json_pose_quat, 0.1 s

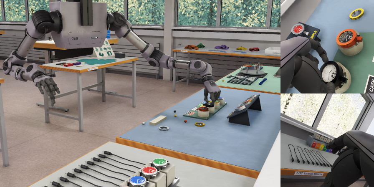R 363 -300 190, 61 13 -78, 79 -16 59, 96, tips 15 -12 123, 26 105 124, 5 106 125, -16 106 122, -40 102 103. L 521 575 51, 0 0 -100, -97 26 0, 27, tips 15 -19 110, 24 -76 110, 5 -45 63, -12 -43 56, -28 -41 51. Base. Camera 1738 -786 563, -79 56 -24, 58 82 1
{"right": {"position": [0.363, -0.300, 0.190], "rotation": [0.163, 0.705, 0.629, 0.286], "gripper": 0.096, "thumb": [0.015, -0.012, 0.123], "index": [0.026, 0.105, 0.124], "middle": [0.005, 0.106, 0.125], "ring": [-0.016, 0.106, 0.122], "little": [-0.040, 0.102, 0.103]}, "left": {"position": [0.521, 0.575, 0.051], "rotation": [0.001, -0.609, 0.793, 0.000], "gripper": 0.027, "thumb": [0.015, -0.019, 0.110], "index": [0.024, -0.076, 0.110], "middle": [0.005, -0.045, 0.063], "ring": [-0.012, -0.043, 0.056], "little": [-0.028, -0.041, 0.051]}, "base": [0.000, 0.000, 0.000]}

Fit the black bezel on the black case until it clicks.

{"left": {"position": [0.521, 0.575, 0.046], "gripper": 0.012, "thumb": [0.020, -0.050, 0.096], "index": [0.022, -0.048, 0.095]}}
